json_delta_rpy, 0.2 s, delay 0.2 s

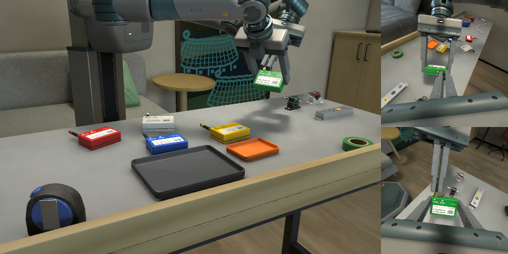R 763 -254 911, 6 65 -76, 99 -11 -2, 79. L 737 -217 936, -10 -76 -64, -98 -6 21, 7. Camera 992 -1201 1095, -43 84 -34, 89 46 0

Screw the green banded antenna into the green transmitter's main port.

{"right": {"grip": 0.51}, "left": {"position": {"x": -0.5, "y": 0.7, "z": -0.2}, "rotation": {"roll": 0.1, "pitch": -18.1, "yaw": -15.4}, "grip": 0.00}}
